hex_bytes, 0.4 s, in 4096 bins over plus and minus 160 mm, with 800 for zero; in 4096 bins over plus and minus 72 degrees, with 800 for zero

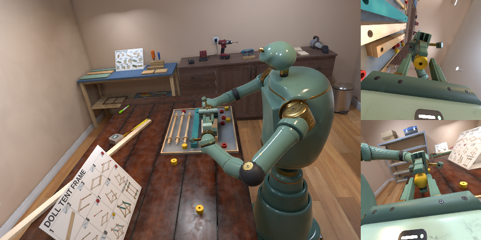R 76 654 1144, -10 -1 -99, -99 0 10, 31. L 73 655 1134, 11 0 99, -1 -100 0, 46. Base. Camera 825, -6 48 88, 99 12 0

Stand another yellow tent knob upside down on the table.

800800800800800800FFF8087FD807800800800FFF800800800
